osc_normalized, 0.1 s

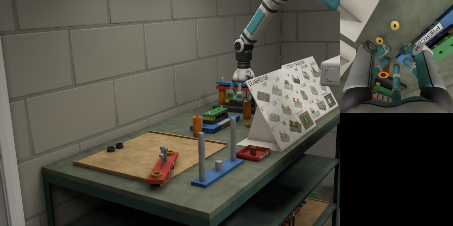R 637 -203 120, 0 1 -100, 98 -18 0, 38, tips 0 -30 146, 24 -8 146, 15 21 146, -15 21 146, -25 -8 146. Base. Camera -247 1588 544, 58 -78 -23, -81 -58 -4

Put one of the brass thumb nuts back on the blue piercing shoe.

[-0.042, -0.032, -0.008, 0.003, -0.003, -0.029, 0.50, 0.000, 0.023, 0.006, 0.000, 0.000, 0.000, 0.000, -0.008, 0.003, 0.000, 0.000, 0.000, 0.000, 0.000, 0.000, 0.000, 0.000, 0.000]
